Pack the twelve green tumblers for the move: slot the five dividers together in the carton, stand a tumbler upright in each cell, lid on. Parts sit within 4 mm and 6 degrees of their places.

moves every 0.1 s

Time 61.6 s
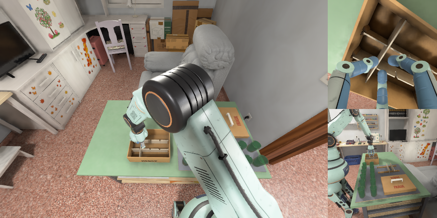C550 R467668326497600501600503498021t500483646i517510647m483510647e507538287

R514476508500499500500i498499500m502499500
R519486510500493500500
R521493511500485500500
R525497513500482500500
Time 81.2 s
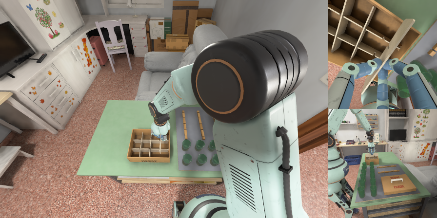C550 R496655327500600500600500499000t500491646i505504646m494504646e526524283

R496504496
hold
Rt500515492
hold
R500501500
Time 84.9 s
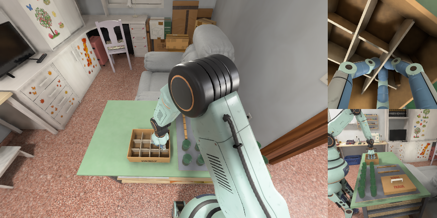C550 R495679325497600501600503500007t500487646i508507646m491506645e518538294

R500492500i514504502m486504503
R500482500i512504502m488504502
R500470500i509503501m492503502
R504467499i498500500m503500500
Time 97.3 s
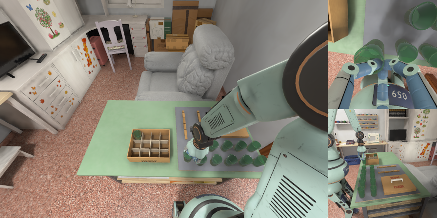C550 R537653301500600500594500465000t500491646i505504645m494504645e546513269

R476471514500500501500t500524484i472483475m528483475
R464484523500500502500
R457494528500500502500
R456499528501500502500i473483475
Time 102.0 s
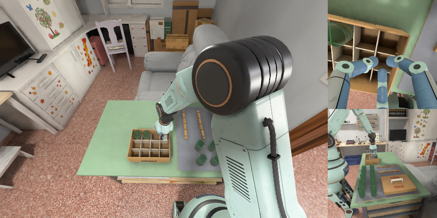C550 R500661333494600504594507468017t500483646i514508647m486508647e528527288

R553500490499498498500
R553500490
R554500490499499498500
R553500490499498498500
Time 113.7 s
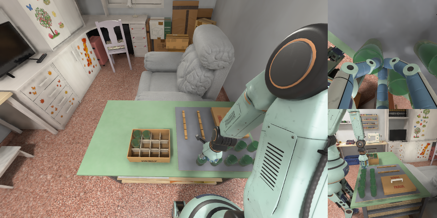C550 R560671303500600500597500526003t500489647i507504647m492505647e558523288

R500499500t500525484i474485477m528483476
R500494500
R500486500t500517490i480488485m521487484
R499473499i481488485m520487484
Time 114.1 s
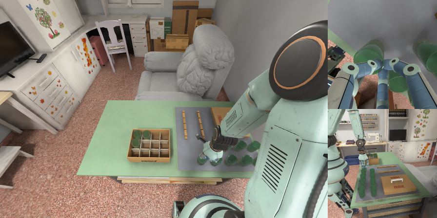C550 R560668303500600500597500526000t500491646i506504645m495504645e558521284

R498462500
R493458500t500520488i478487482m523485481
R485459501t500522486i475485479m526484478
R470471503499500501500t500524484i473484475m528483474
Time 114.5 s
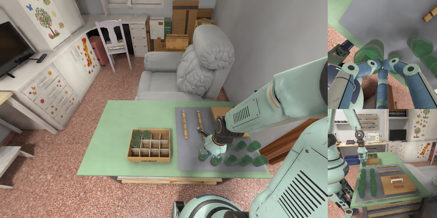C550 R557653303500600501597500526000t500491646i506504645m495504645e555511264

R457485505499500502500
R450495506499500502500
R447499506499500502500
R446501505499500502500
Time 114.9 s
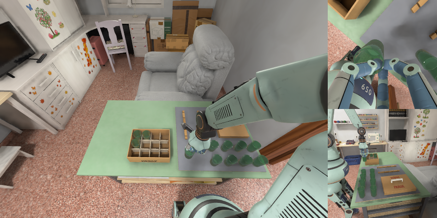C550 R539647305499600500597501526000t500491646i505504645m495504645e548510262

R446501505
R447501505500500503500
R447500505
R448500505499500503500
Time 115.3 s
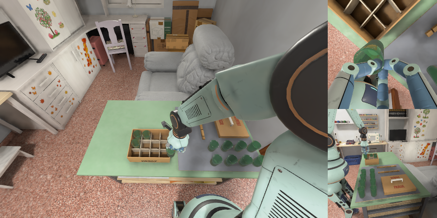C550 R513647308497600499597503526000t500491646i505504645m495504645e539512266

R446501505
R447501505499500502500
R447501506500500503500
R447502506500500503500
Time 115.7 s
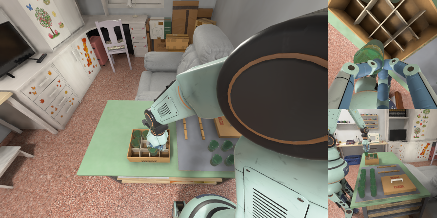C550 R493647310495600498597505526000t500491646i505504645m495504645e529517270

R447502505499500503500
R452503504
R458505504500500502500
R471507503
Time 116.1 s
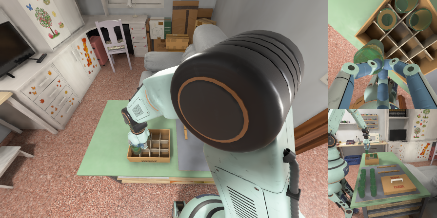C550 R469648312493600498596508526000t500491646i505504645m495504645e518522274

R484507502
R494504501
R498501501
hold
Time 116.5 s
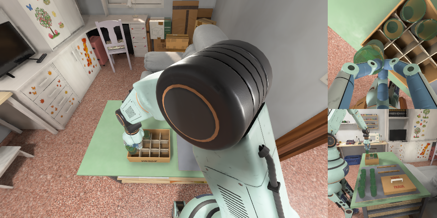C550 R464650313492600498596508526000t500491646i505504645m495504645e514525275

hold
R500505500
R500512499501500500500
R500522499
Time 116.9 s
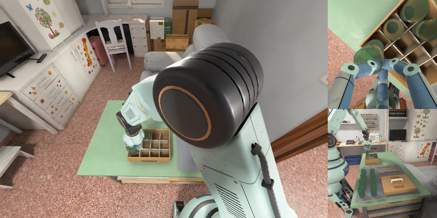C550 R464652313492600498596508526000t500491646i505504645m495504645e513526276

R499529499501500499500
R500533500
R500533500
R501527500
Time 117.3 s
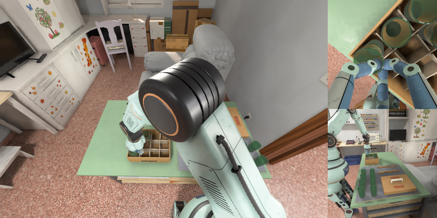C550 R464668312493600499596507526000t500491646i505504645m495504645e507533281

R500518500
R500512500
R500508500t500518489i479487483m522486482
R500504500t500506497i492495495m508495495
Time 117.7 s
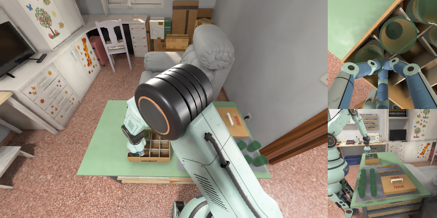C550 R464673313493600499596507526000t500491646i506504645m495504645e505537284

Rt500499500i501500500m499500500
Rt500497500i502502500m497501500
Rt500497500i502501500m497501500
hold
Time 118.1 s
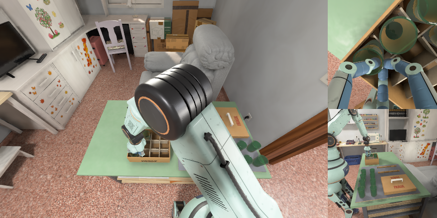C550 R464673312492600499596507526006t500487646i508505645m492506645e505537284

hold
Rt500501500
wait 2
R500494500t500497500i505502500m496502500
R501487500i505503501m495502501
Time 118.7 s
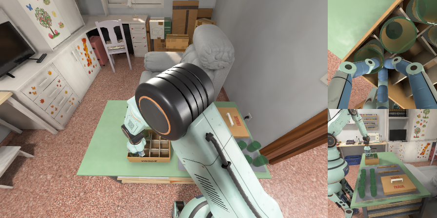C550 R464671312493600499596507526009t500486646i510506645m490507645e505537283

R502479500t500496500i505503501m495502501
R506474501
R521479503500498500500
R536486505500496499500i501500500m499500500
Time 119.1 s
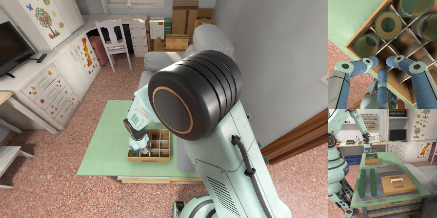C550 R471662313492600499596507528017t500483646i514508646m486508646e511530280

R546493506500494499500m499500500
R552498507501493499500
R553500507501493499500
R553500507500493498500
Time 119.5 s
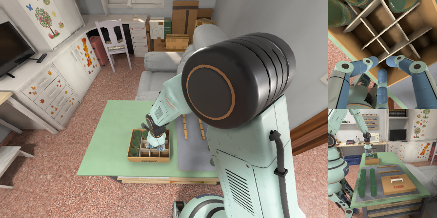C550 R493661316493600499592506538017t500483646i514508646m486508646e523525281

R552500507500493498500
R553500507501493498500
R553500507501493498500
R552500507500493498500
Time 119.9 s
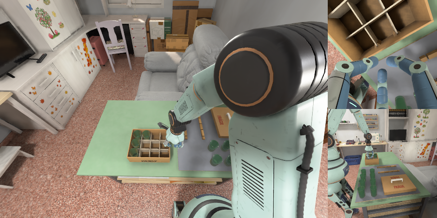C550 R516661319495600499588504547017t500483646i514508646m486508646e534522283

R553500507500493498500
R552500507501493499500
R552500507501493499500
R553500507500493498500
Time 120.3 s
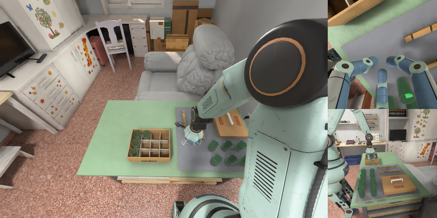C550 R540661322496600500582503557017t500483646i514508646m486508646e546521284

R553500507500493498500
R553501507501493498500
R554501507501491498500
R553501508500490497500
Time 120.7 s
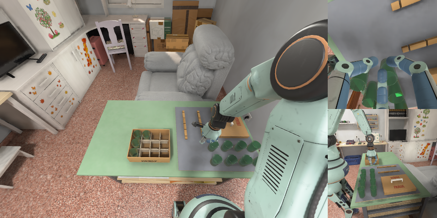C550 R563661325498600500575502566017t500483646i514508646m486508646e558521285

R549502507500492498500
R542504506501496498500
R530506504
R517507503500499499500
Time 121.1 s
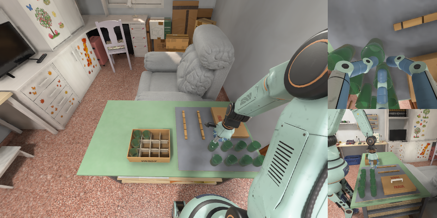C550 R579663327500600500571500570017t500483646i514508646m486508646e566524287

hold
hold
R500500500
hold
hold
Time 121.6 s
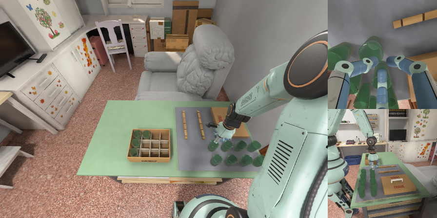C550 R580664327500600500571500571017t500483646i514508646m486508646e568525288

R501503500
R501507499
R501513499
R500516500t500504500i496498500m504498500
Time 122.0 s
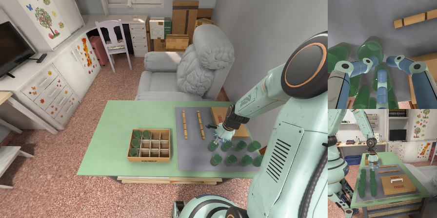C550 R580667327500600500571500571017t500483646i514508646m486508646e569527290

R500514500
R499509499i496498500m504498500
Rt500504500i496498500m504497500
R500501500i496498500m504497500
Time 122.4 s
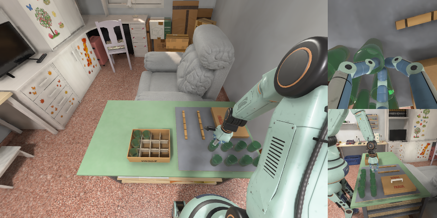C550 R580671327500600500571500571008t500488646i510506646m490506647e569529293

Rt500504501i496497500m504497500
R500500500t500500501i496497500m505498500
Rt500501499i499499499m502499499
Rt500510494i487493491m513492491
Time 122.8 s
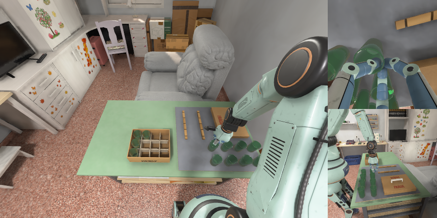C550 R580671327500600500571500571003t500489647i508504647m493504648e569529293

R500499500t500520487i477486481m524486480
R500493500t500525483i471483474m529483473
R500485500i476483478m525483476
R500471500i477483479
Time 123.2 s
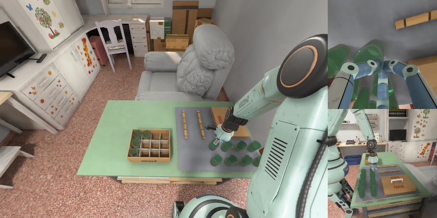C550 R580669327500600500571500571000t500491645i502504644m497503645e569527291

R498459500i476484478m526484476
R490455499
R479460497i476484477m526483475
R464475496499500501500
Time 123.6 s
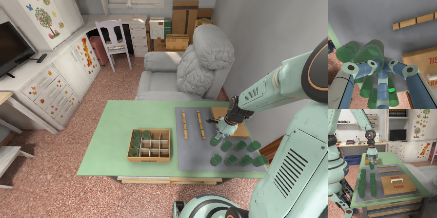C550 R576650326501600500571499571000t500491645i502504644m497503645e563517277

R451488495498500502500
R446496494t500523485
R444499494499500502500
R444501494499500502500
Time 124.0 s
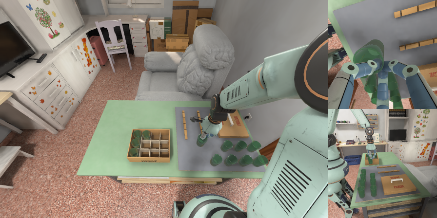C550 R556647324499600499571501571000t500491645i502504644m497503645e554514273

R444501494
R445500494498500502500
R444500494
R444501494499500502500
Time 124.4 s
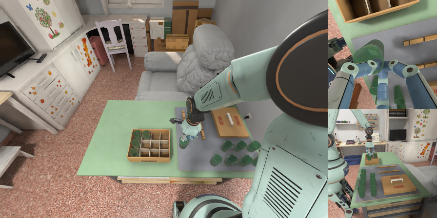C550 R532647321498600497571503571000t500491645i502504644m497503645e544515273

R444501494499500502500
R444500494499500502500
R444500495499500502500
R444501494498500502500
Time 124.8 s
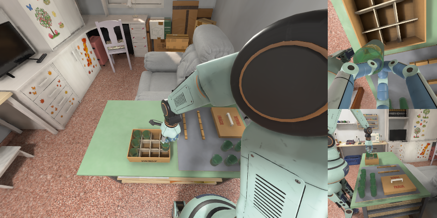C550 R505647319497600496571505571000t500491645i502504644m497503645e534517274

R444502494498500503500
R448503495
R454504495
R467506497
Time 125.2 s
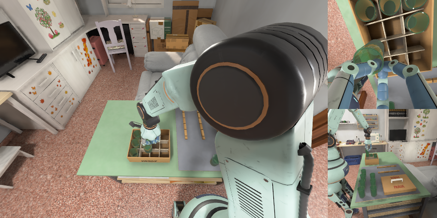C550 R482648316495600494570508571000t500491645i502504644m496503645e523521276

R481506498
R493504500
R498501500
hold
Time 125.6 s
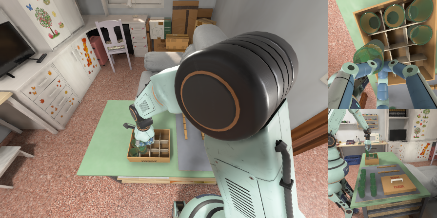C550 R477650315494600494570508571000t500491645i502504644m496503645e520523277

hold
R501505500499501501500
R501512500
R501522500500500501500
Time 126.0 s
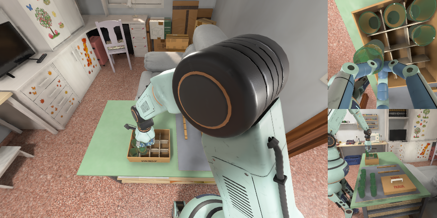C550 R477654315493600494571509570000t500491645i502504644m496503645e519524278

R501530500500500501500t500522486
R501534500
R501534500
R500527500
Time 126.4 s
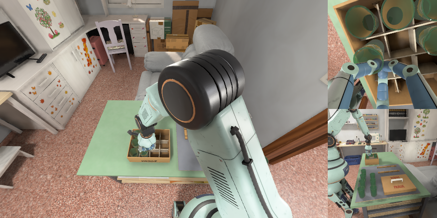C550 R477668315493599493571510570000t500491645i502504644m496503645e514532285

R500519500
R501512500
R501508500t500517490i481487484m521487482
R500504500t500506497i493495495m508495495
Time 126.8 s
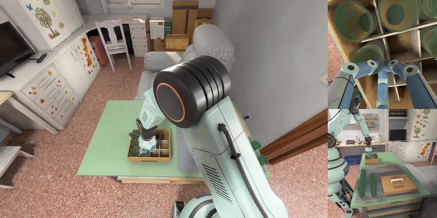C550 R477673315492599493571510570000t500491645i502504644m496503645e512536288

Rt500499500i501500500m499501500
Rt500497500i503502500m497502500
Rt500497500
hold
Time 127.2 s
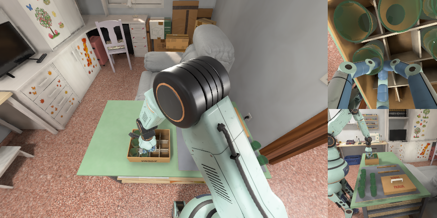C550 R477673315492599493571510570003t500488646i505506644m493505645e512536288

hold
Ri504501501m497501500
R500500500i505501502m496502501
Rt500499501i505501502
Ri504501502m497501501
hold
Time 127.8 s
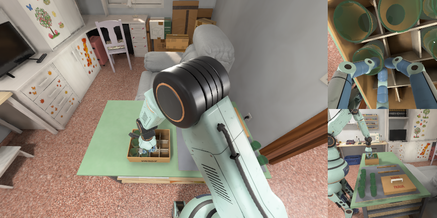C550 R477673315492599493571510570011t500486647i511507646m488507646e512536288

hold
R500494500t500497500i503501500m497501500
R500487500
R501480499m498501500
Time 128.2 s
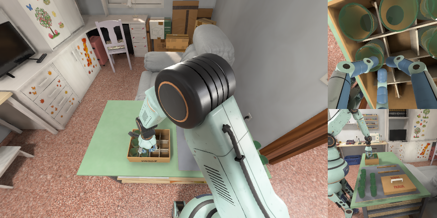C550 R477670315492599494571510570017t500483647i514508646m486508646e513534287

R504475499
R517478499500498500500
R532485498500496499500
R543492497501493499500
